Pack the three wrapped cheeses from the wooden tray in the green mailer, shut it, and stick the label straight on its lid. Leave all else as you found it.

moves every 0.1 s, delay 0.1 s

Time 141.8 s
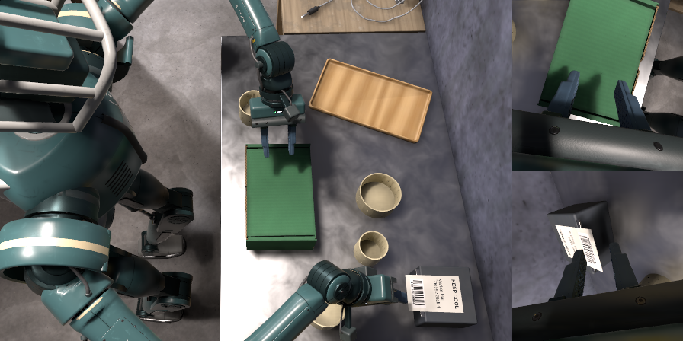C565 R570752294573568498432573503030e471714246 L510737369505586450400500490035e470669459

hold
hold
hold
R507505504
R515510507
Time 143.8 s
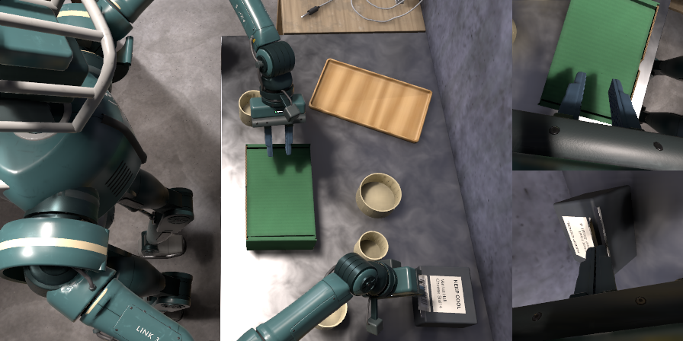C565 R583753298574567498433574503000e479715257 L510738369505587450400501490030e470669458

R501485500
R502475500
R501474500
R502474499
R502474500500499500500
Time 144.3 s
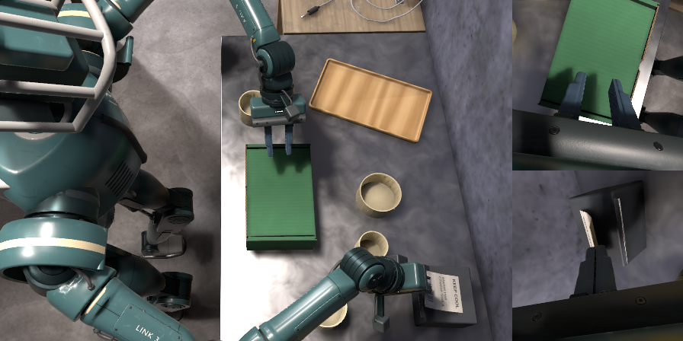C565 R584742297573568498432573502000e481710257 L510738369505587450400500490030e470669458

R496476505499494502500
R487478512498488503500
R474482521498482504500
R463486529498476504500
R457490533499473504500
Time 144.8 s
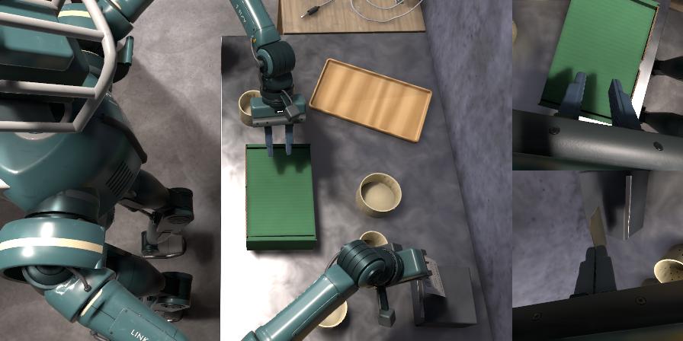C565 R574731306568572514430569483000e478705252 L510738369505587450400500490030e470669458

R455491535499472504500
R455492536499472504500
R454492537499472504500
R453494536499472504500
R452495534500471504500
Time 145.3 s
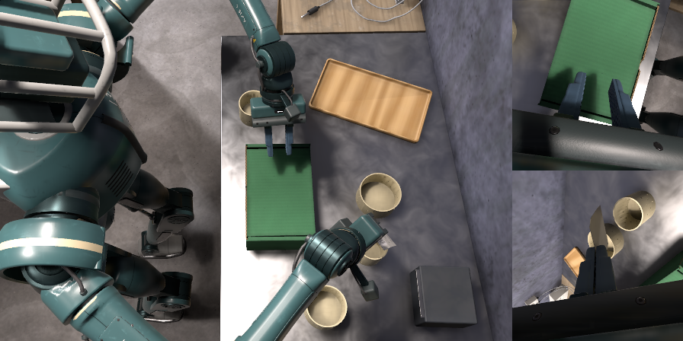C565 R550727324549576542443564449000e474704246 L510738369505587450400500490030e470669458

R450496533501470503500
R449498532503470502500
R449501531504470501500
R450503531505470500500
R454506530506472499500
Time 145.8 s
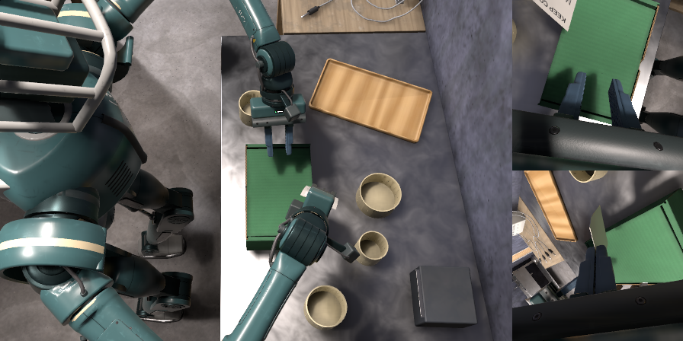C565 R524726341517574565476567429000e473707246 L510738369505587450400500490030e470669458

R460508528507475498500
R470510522507480497500
R481511515506486497500
R491507507504493499500
hold
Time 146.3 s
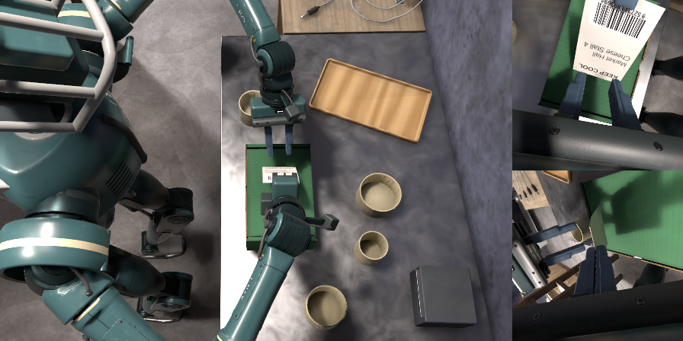C565 R510730351499566575501575434000e472714248 L510738369505587450400500490030e470669458

R500500500
hold
R500501500
R501506502
R501512503
R502516502500501500500
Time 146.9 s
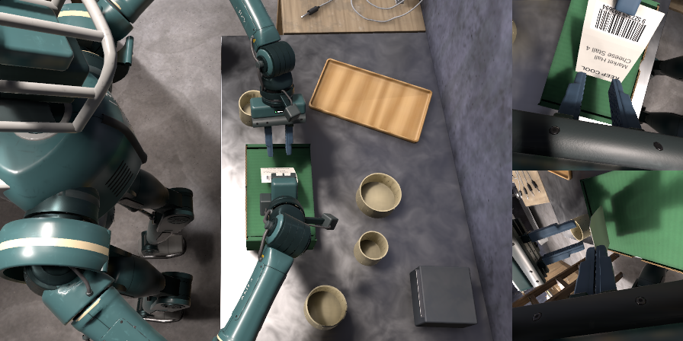C565 R510732352498566575501575434000e472715248 L510738369505587450400501490030e470669458

R502516500501501500500 L500501499
R501515495503501500500 L500509496
R500515490504500500500 L500517492
R500515488505500500500 L499521489500501501500
R501515489505500500500 L499522489
